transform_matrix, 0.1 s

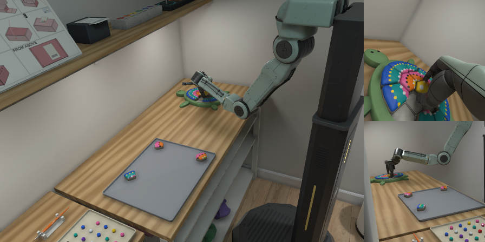R 707 -271 45, 11 -28 -95, 34 -89 30, 25, tips 19 25 149, 20 84 150, 8 54 76, -14 51 67. Base. Camera -294 1056 893, 57 -62 -53, -77 -63 -9
matrix: 0.935 0.337 0.114 0.707 0.355 -0.892 -0.279 -0.271 0.007 0.302 -0.953 0.045; gripper: 0.025; thumb: 0.019 0.025 0.149; index: 0.020 0.084 0.150; middle: 0.008 0.054 0.076; ring: -0.014 0.051 0.067
base: 0.000 0.000 0.000

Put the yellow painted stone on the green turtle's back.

matrix: 0.935 0.336 0.114 0.707 0.355 -0.892 -0.279 -0.271 0.007 0.302 -0.953 0.045; gripper: 0.011; thumb: 0.020 0.028 0.148; index: 0.020 0.080 0.150
